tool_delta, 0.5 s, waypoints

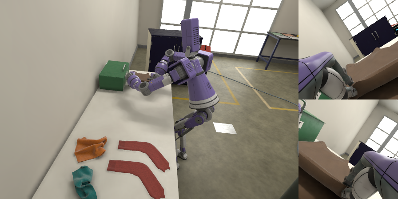R 102 915 1776, -10 90 42, -10 -43 90, 2, tips 14 33 124, 22 48 125, 8 51 127, -13 48 122. L -86 914 1785, 6 86 50, -2 50 -87, 0, tips 20 -35 124, 22 -51 126, 2 -47 124, -13 -47 122. Base. Camera 991, 5 54 84, 100 -9 0

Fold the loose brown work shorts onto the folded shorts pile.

R505466504498500500498t506538482i496478488m497487492r500500499 L499533501500500500501t501464482i496525488m502508495r500499499 B500500500
